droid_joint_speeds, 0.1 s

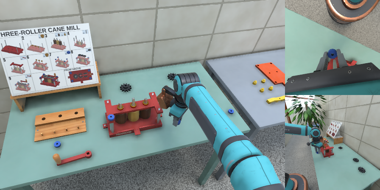R joints 29 -16 118 0 78 -42, 435 -211 131, 0 0 -100, -22 98 0, 28. Camera 127 289 869, 51 -47 -72, -65 -76 4

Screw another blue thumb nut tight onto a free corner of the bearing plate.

[-0.03, 0.03, -0.21, -0.01, 0.19, -1.39, 0.83]
